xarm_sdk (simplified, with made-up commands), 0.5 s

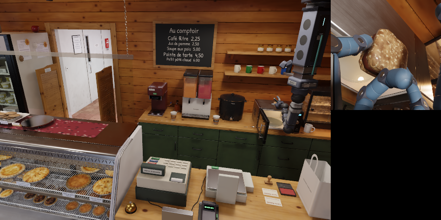R 479 -147 1276, 93 -29 -24, -29 -96 0, 56, tips 0 -35 145, 86 0 147, -1 38 148, 21 0 94. Base. Camera -1724 1421 2126, 92 -11 -37, -12 -99 1
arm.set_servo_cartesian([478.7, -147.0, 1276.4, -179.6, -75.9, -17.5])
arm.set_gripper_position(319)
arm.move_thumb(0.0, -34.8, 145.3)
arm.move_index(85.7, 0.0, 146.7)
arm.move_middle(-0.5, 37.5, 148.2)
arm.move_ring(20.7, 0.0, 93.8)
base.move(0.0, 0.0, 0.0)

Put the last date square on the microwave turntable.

arm.set_servo_cartesian([478.8, -147.0, 1228.4, -179.6, -75.9, -17.5])
arm.set_gripper_position(234)
arm.move_thumb(0.0, -30.8, 144.1)
arm.move_index(85.6, 0.0, 146.8)
arm.move_middle(0.0, 32.1, 147.1)
arm.move_ring(20.2, 0.0, 93.7)
base.move(0.0, 0.2, 0.0)
